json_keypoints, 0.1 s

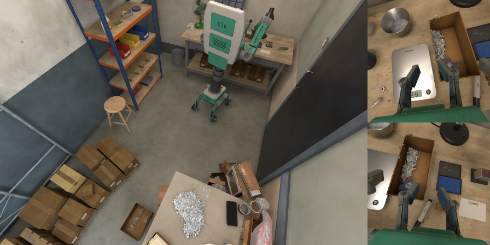R 648 -99 204, 60 16 -79, 25 -97 0, 42. L 626 32 203, 60 16 -78, 26 -97 0, 42. Base. Camera -1673 -749 1428, 43 35 -83, 63 -78 0
{"right": {"points": [576.5, -117.7, 298.5, 640.4, -68.9, 204.1, 656.2, -128.9, 204.2]}, "left": {"points": [554.2, 12.6, 296.8, 634.1, 1.7, 202.7, 618.1, 61.6, 202.6]}, "base": [0.0, 0.0, 0.000]}

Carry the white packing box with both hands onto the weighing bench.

{"right": {"points": [545.0, -128.1, 329.5, 608.3, -79.4, 234.8, 624.2, -139.3, 234.9]}, "left": {"points": [522.5, 27.5, 327.8, 602.0, 16.8, 233.2, 585.8, 76.7, 233.3]}, "base": [-0.1, 0.1, 0.000]}
